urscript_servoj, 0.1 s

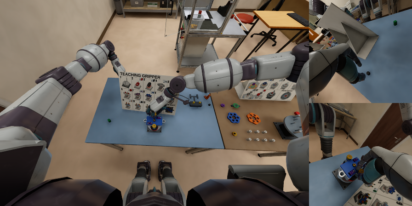R joints 90 43 -118 119 108 -33 -60, 376 -9 121, -5 9 -99, -41 91 11, 10, tips 20 46 152, 36 72 154, 7 79 156. L joints 69 28 -67 43 98 -98 -122, 727 277 71, 0 -1 -100, 68 73 -1, 15, tips 21 -33 153, 23 -83 155, 9 -54 93. Torso joints 565. Base. Head 0 60. Camera 98 0 748, 50 0 -87, 0 -100 0
servoj([1.5757, 0.7446, -2.0624, 2.0808, 1.8934, -0.5761, -1.0495]) # right
rq_move(234) # right
set_thumb([0.020, 0.046, 0.152]) # right
set_index([0.036, 0.072, 0.154]) # right
set_middle([0.007, 0.079, 0.156]) # right
servoj([1.2055, 0.4916, -1.1617, 0.7552, 1.7153, -1.7050, -2.1268]) # left
rq_move(223) # left
set_thumb([0.021, -0.033, 0.153]) # left
set_index([0.023, -0.083, 0.155]) # left
set_middle([0.009, -0.054, 0.093]) # left
set_torso([0.565])
set_base([0.000, 0.000, 0.0000])
set_head([-0.0006, 1.0512])

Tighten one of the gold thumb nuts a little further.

servoj([1.5835, 0.7584, -2.0803, 2.0922, 1.8501, -0.5270, -0.9709]) # right
rq_move(254) # right
set_thumb([0.032, 0.074, 0.140]) # right
set_index([0.030, 0.054, 0.146]) # right
set_middle([0.008, 0.054, 0.143]) # right
servoj([1.2075, 0.4858, -1.1630, 0.7442, 1.7140, -1.7061, -2.1307]) # left
set_thumb([0.022, -0.033, 0.153]) # left
set_index([0.023, -0.082, 0.155]) # left
set_base([0.000, 0.000, 0.0002])
